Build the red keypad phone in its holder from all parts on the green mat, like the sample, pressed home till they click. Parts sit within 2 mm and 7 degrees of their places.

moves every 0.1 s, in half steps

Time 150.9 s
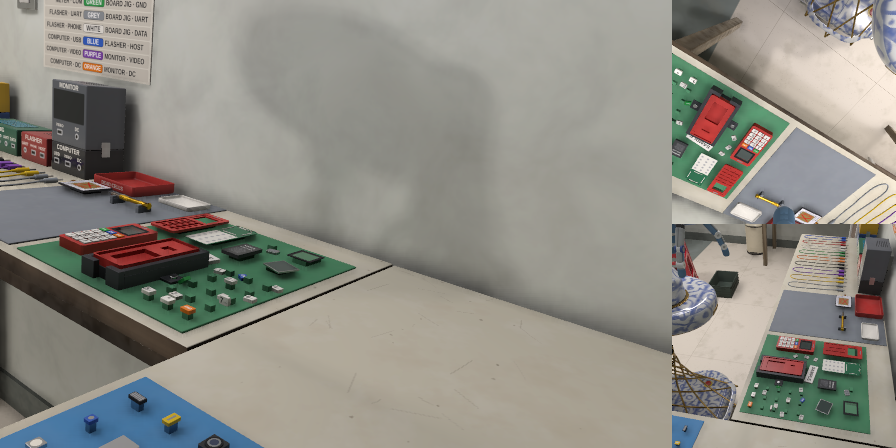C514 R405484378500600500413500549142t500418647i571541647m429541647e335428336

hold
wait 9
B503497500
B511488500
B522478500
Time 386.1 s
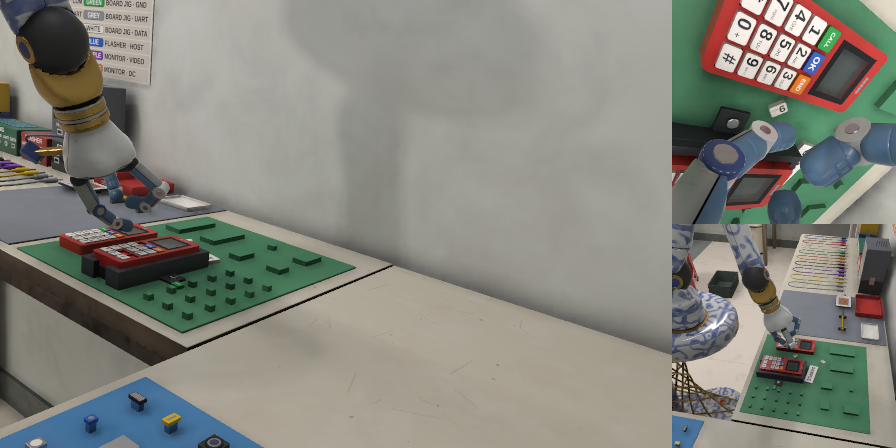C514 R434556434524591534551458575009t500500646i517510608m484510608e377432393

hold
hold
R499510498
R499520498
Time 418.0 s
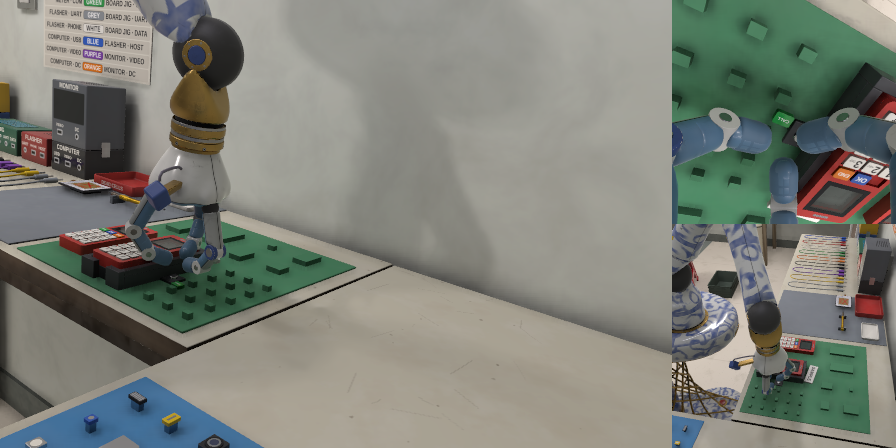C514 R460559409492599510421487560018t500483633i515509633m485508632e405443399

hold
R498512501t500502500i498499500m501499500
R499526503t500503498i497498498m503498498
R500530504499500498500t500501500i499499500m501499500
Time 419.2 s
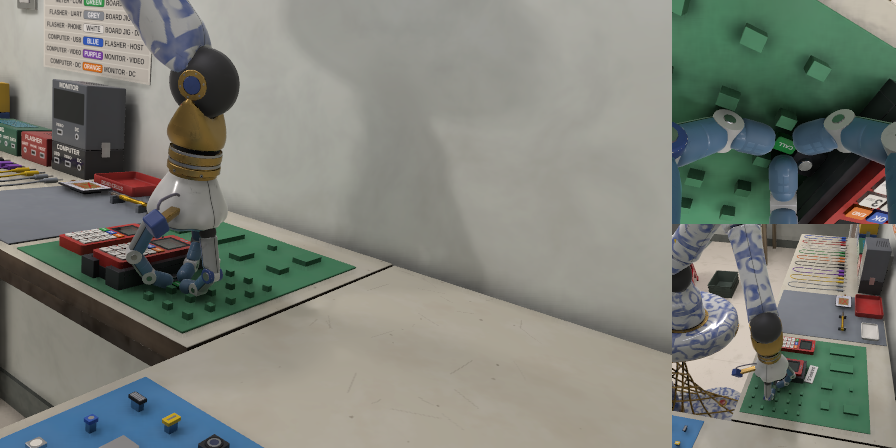C514 R460567409493599510421488560012t500487633i512507633m488507633e408446401

Rt500502500i498499500m502499500
Rt500502498i496498497m504498497
Rt500505495i491495493m509495493
Rt500509494i487493490m513493490
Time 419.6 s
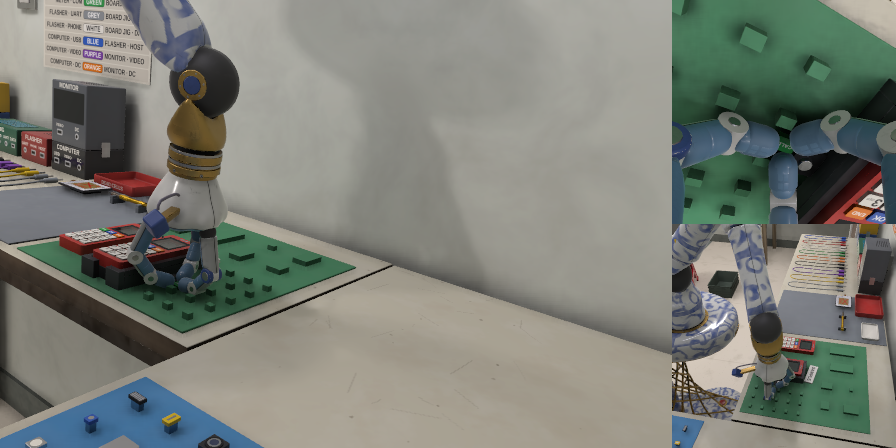C514 R460567409493599510421488560010t500488632i512506633m489506633e408446401

hold
Rt500508495
hold
hold
R500492500
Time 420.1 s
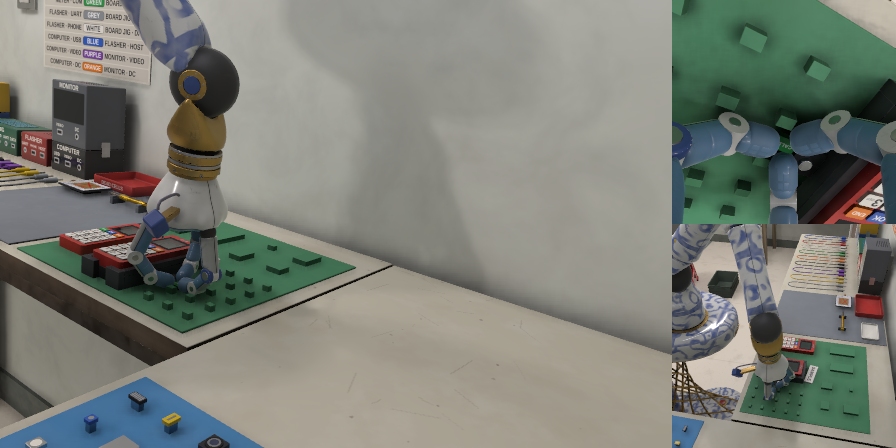C514 R460567409493599510421488560009t500488632i512506633m489506633e408446401

R496482502
R491468508497498499500
R482460514494498496500
R469452529492498492500
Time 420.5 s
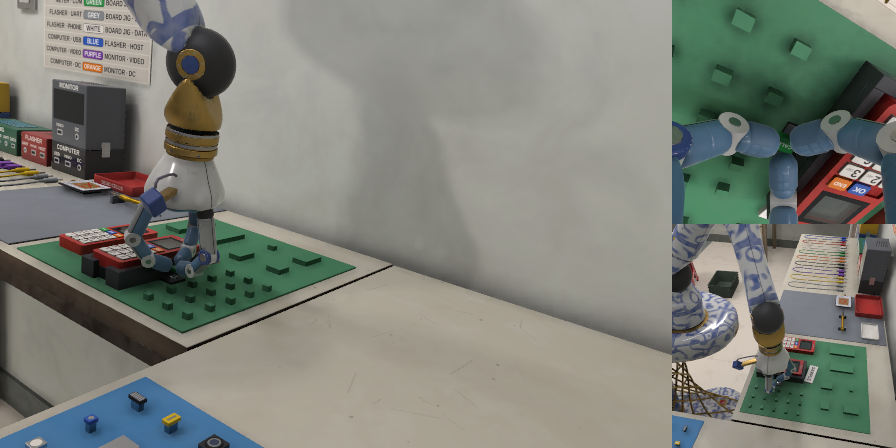C514 R458561411494599508420490559009t500488632i512506633m489506633e403442400

R457452538490496491500e427472503
R447462544488496492500e429478507
R446474547489496494500e440484506
R456496539492498497500e462496512
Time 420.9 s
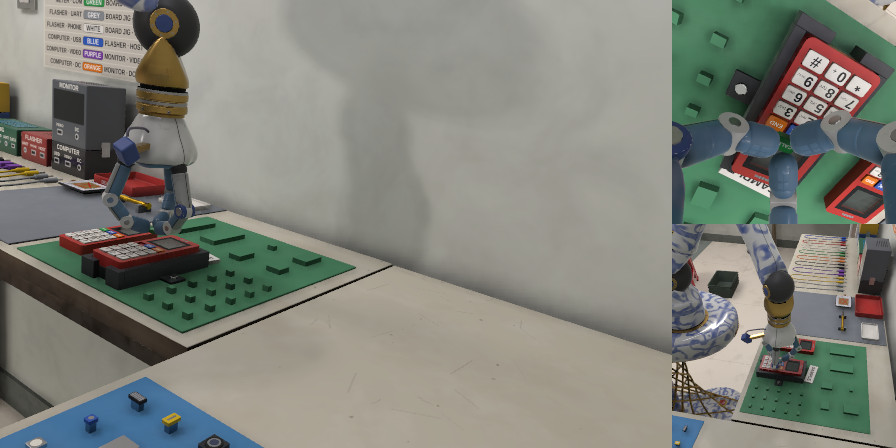C514 R447552420500600501418499558009t500488632i512506633m489506633e388437400

R471516528497498497500
R485522515
R492518508
hold
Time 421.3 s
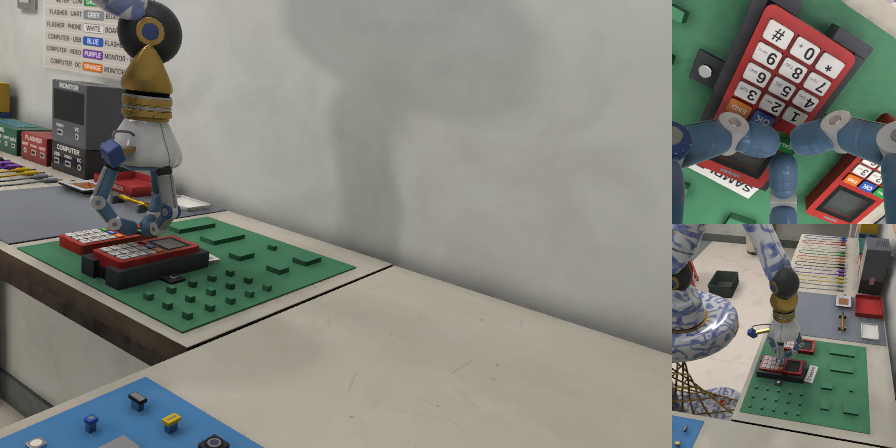C514 R443556424502600499418502557009t500488632i512506633m489506633e386438403

hold
hold
R500506500
R500512500
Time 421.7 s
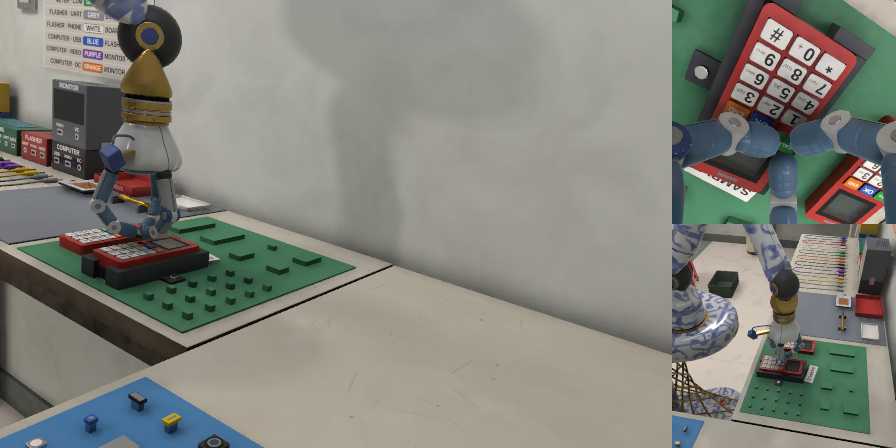C514 R443557424501600500418501557009t500488632i512506633m489506633e387439403

R502512499
R502510499
R502508499
R500504500t500506496i490495492m510495492
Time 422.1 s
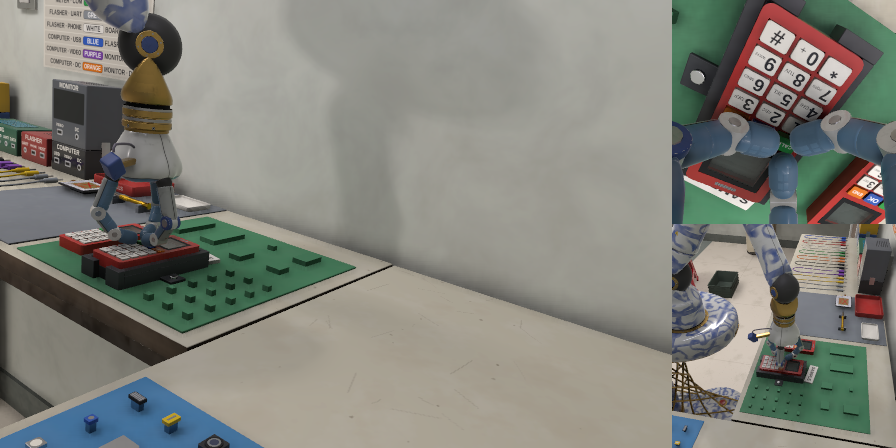C514 R443559424501600500418501557009t500488632i512506633m489506633e388440405

Rt500502499i496498498m504498498
Rt500499500i501500500m499500500
R500498500t500498500i501501500m499501500
R500496500t500501500i498499499m503499499
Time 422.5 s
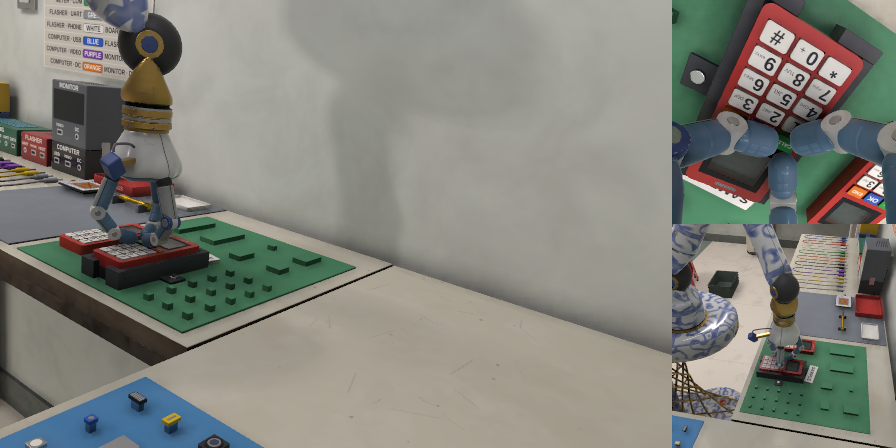C514 R443559424501600500418501557011t500487632i512507632m488506633e388440405

R500494500t500505497i493496495m508497495
R500494500t500509495i489494492m512494492
Rt500501501i500500501m501500501
Rt500502503i499500504m501499504
R500500500m501499503
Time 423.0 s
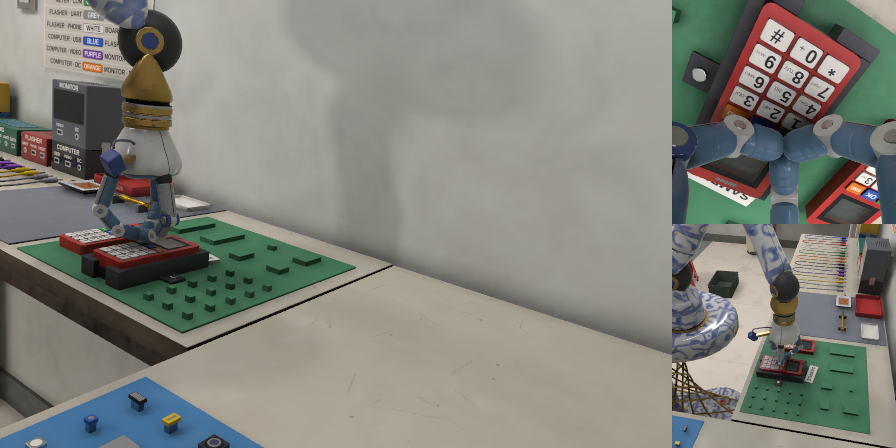C514 R443558424501600500418501557002t500491632i508504631m493504632e387439404

R500502500t500504501i497499502m503498501
R500506500t500502499i498499499m502499499
R500508500t500504497i496498497m504497497
R500510500t500505496i494496495m507496495
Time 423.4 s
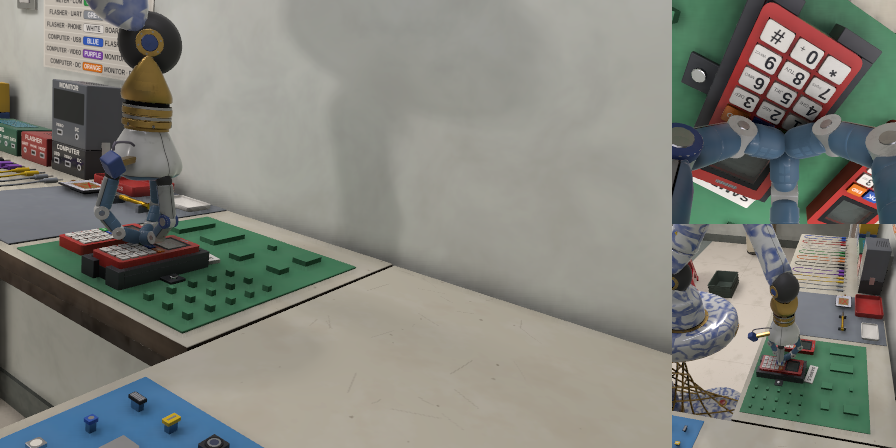C514 R443559424502600500418501557000t500493633i507504633m493504633e388439404

R500510500t500508495i490494492m511493492
Rt500511493i486492489m514491489
R499508498
R497508499
Ri488493490
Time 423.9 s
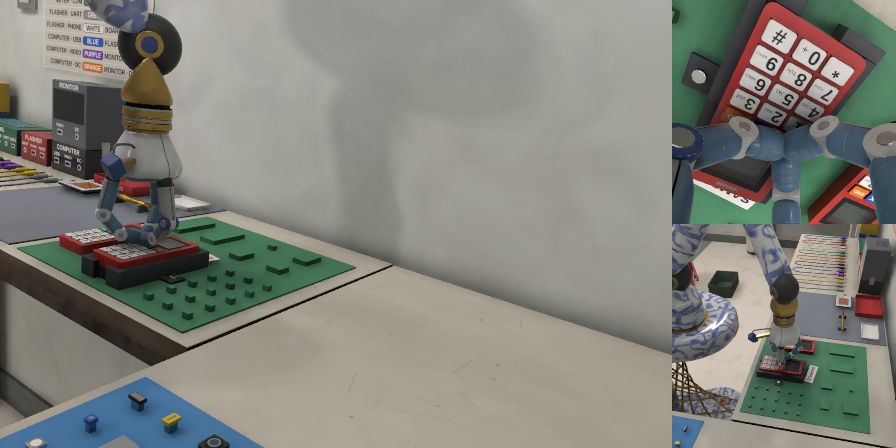C514 R444559424502600500418501557000t500493633i506503632m494505633e388440405

R497506499
R497498499
R497488499
R499484498t500502496i495497494m505496494
R501484497t500489501i508505499m492504499
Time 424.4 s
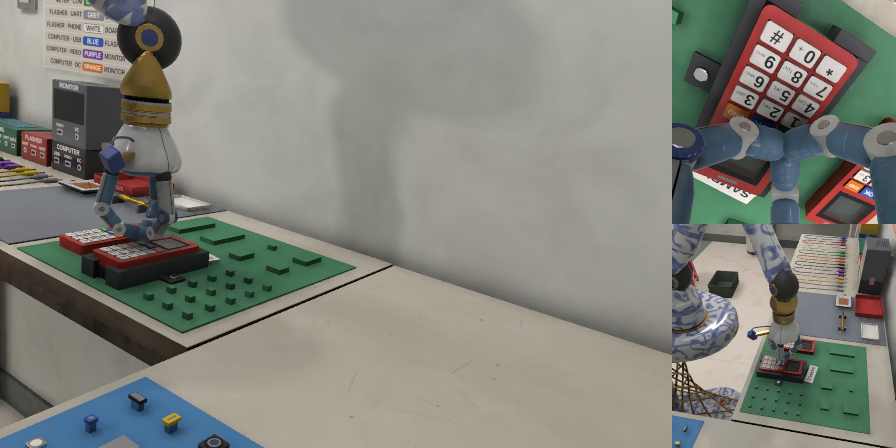C514 R443557424501600500418501557000t500493632i506503632m495504632e387439403

R501482497t500480501i517510500m482510500
R501476493t500480502i517511502m482510501
R501472491
R501470491t500495500
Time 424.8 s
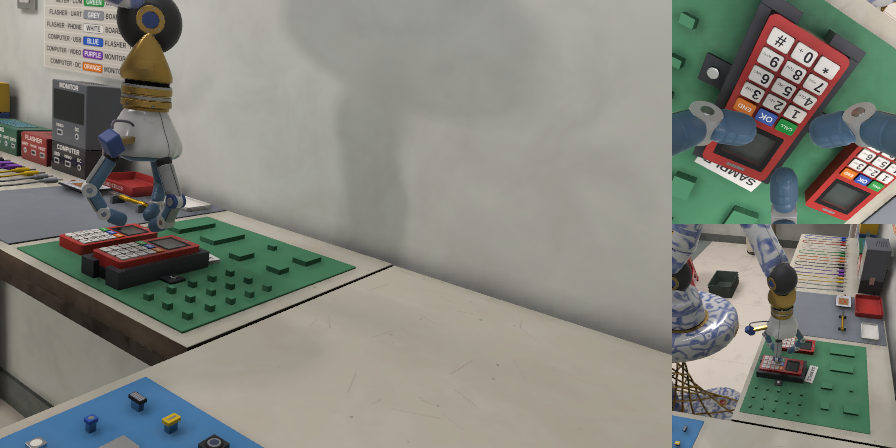C514 R443552422502600500418501557038t500472634i523513633m477513632e386436400

R502468490t500499499
R502466490
R502466490
R502468490
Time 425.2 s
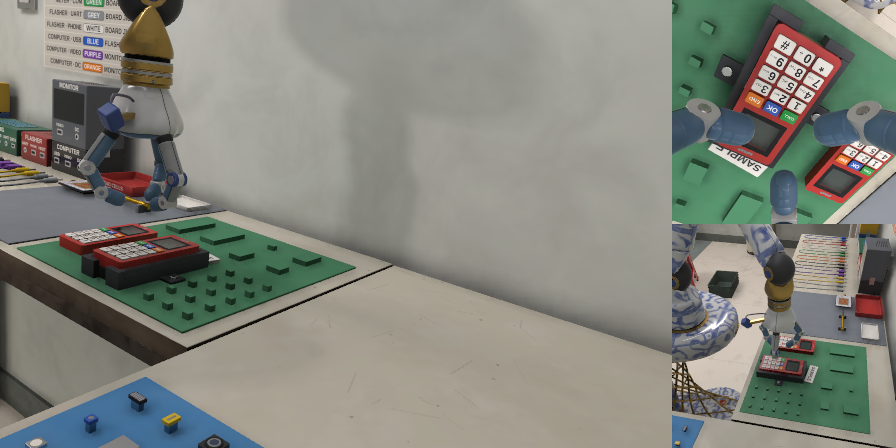C514 R444544420502600500418501557040t500472633i524514633m476514633e384434394

R502474490e490492487
R501478493
R501484493
R502490495
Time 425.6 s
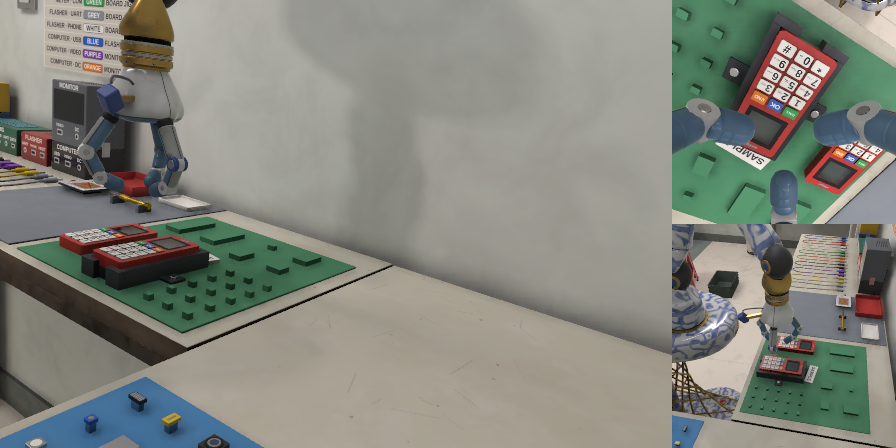C514 R444540418501600500418501557040t500472633i524514633m476514633e382432391

R501496497
hold
hold
hold
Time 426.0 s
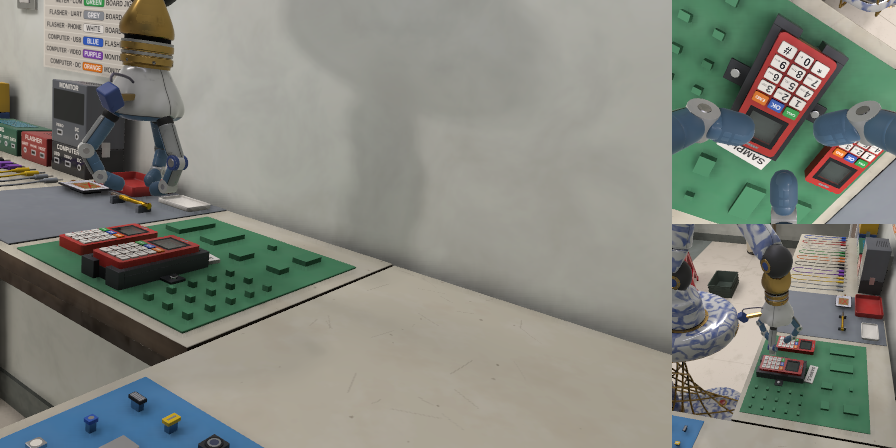C514 R444540418501600500418501557040t500472633i524514633m476514633e382432391

hold
hold
hold
hold
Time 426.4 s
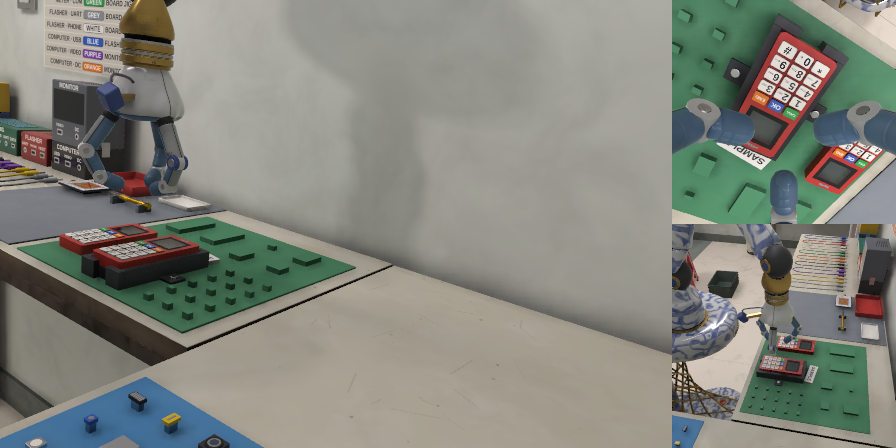C514 R444540418501600500418501557040t500472633i524514633m476514633e382432391

done
